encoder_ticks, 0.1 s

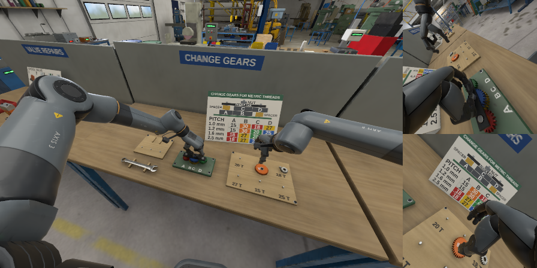R joints 68 82 -72 114 -119 56 -121, 545 -200 139, 1 0 -100, 100 0 1, 60, tips 17 8 124, 27 85 124, 6 84 125, -13 40 66. L joints 98 49 -133 81 -1 43 68, 563 94 63, 2 0 -100, 15 99 0, 4, tips 18 -30 108, 25 -57 109, 6 -44 69, -13 -41 61. Torso joints 690. Base. Head 7 42. Camera 132 11 602, 74 9 -67, 12 -99 0
2827,2984,1225,3346,692,2685,672,60,17,8,124,27,85,124,6,84,125,-13,40,66,3159,2605,536,2966,2041,2534,2821,4,18,-30,108,25,-57,109,6,-44,69,-13,-41,61,690,0,0,2048,2127,2526

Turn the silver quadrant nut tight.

2828,2983,1226,3342,696,2684,668,60,17,8,124,27,85,124,6,84,125,-13,41,66,3096,2508,606,2758,1910,2799,2683,0,19,-43,102,24,-47,103,6,-44,67,-13,-41,59,689,0,0,2047,2129,2526
